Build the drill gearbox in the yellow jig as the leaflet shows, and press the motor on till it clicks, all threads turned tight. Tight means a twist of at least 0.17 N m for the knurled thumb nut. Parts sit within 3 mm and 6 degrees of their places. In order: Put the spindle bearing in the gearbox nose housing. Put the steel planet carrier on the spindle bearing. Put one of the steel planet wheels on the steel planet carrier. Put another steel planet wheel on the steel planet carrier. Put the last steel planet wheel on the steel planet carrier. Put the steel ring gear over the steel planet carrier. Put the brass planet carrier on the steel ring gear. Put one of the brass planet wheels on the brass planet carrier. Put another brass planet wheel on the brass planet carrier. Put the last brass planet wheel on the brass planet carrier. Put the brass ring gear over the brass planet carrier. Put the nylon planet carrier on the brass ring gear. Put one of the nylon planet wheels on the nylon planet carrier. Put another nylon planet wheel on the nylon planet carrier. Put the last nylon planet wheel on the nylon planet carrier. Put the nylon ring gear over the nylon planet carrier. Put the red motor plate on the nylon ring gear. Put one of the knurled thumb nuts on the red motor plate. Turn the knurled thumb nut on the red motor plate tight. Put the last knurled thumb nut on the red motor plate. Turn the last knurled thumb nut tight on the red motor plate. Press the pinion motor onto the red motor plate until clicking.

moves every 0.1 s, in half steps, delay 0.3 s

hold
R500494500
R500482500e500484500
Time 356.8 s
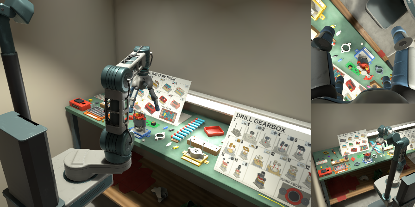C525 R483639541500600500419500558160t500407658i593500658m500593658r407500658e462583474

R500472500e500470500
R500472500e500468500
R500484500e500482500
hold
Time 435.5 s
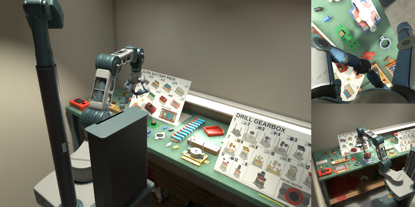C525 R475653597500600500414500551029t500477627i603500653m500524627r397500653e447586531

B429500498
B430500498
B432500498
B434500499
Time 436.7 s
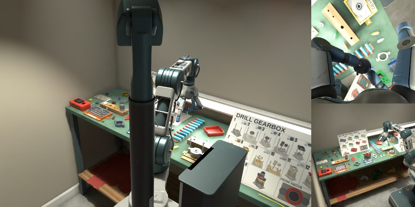C525 R541653545500600500414499551029t500477627i603500653m500524627r397500653e515586477

B483500500
B491500500
hold
hold
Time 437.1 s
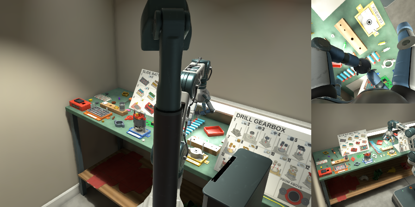C525 R555653534499600500414499552029t500477627i603500653m500524627r397500653e526586468

hold
hold
R499506492500490500500
R496514484500478500500
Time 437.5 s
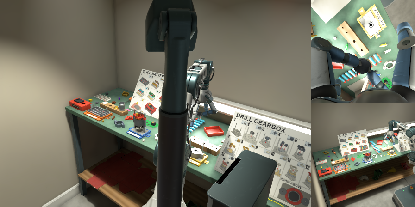C525 R556653533500600500414500552029t500477627i603500653m500524627r397500653e528586466

R495520471500466500500
R493526465500456500500
R492530457500448500500
R492532453500442500500
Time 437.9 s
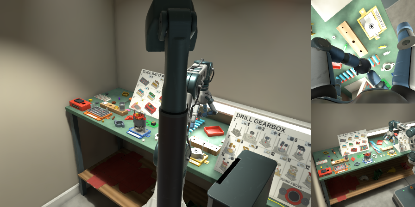C525 R556654531499600500411499545029t500477627i603500653m500524627r397500653e527585465

R492530453500440500500
R492528455500442500500
R494524461500450500500
R493518467500460500500
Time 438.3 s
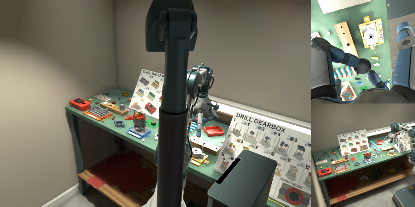C525 R554661523499600500401499510029t500477627i603500653m500524627r397500653e526582458

R494514477500470500500
R498510484500480500500
R499506492500490500500
hold
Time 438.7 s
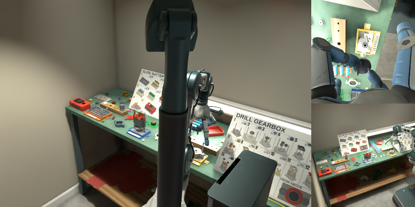C525 R553666514499600500404499474029t500477627i603500653m500524627r397500653e525580451

hold
hold
hold
R500528500
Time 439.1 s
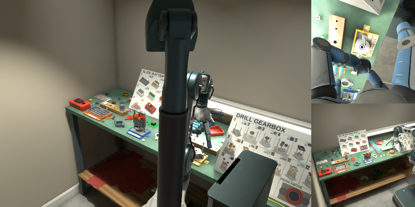C525 R553668512499600500406500465029t500477627i603500653m500524627r397500653e525579450

R500556500
R502570500
R502566500
R500550498
R498534500
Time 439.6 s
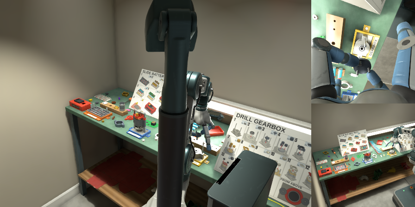C525 R553673512499600500406499465029t500477627i603500653m500524627r397500653e526580452

R498516500
hold
hold
hold
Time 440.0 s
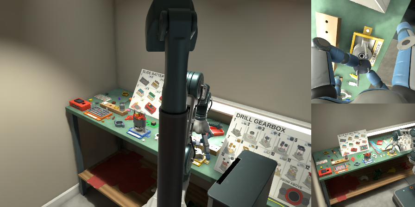C525 R553685512499600500406499465029t500477627i603500653m500524627r397500653e528581456

hold
R502508500
R504514500500502498500
R504520500
R500522502
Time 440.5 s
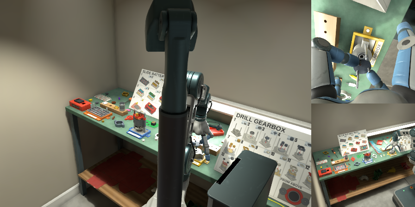C525 R553685512499600500406500465029t500477627i603500653m500524627r397500653e528581457

R500522500
R500520500
R500516500
R500512500
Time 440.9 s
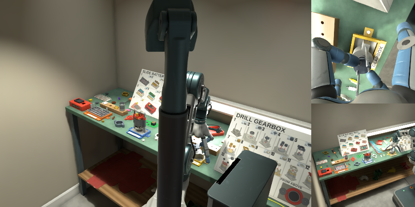C525 R553690513500600500406500466029t500477627i603500653m500524627r397500653e528582459

R500508500
R500506500
hold
hold
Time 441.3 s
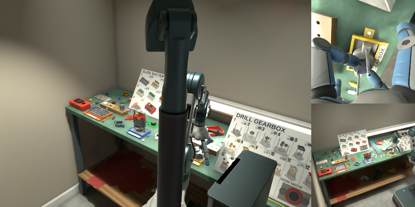C525 R553693513500600500406500466029t500477627i603500653m500524627r397500653e529583461

hold
Rm500499499
Rt500500499m500500499
Rt500498500m500502500
Rt500495500m500504500
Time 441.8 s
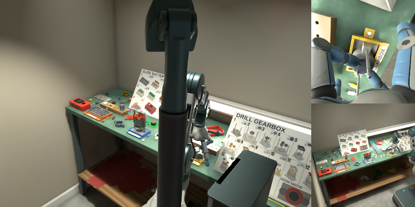C525 R553694513500600500406500466029t500477627i603500653m500524627r397500653e529583461

Rt500492502i509500495m500508501r491500495
Rt500493501i513500492r485500491
Ri514500490r484500490
Ri512500491r488500491
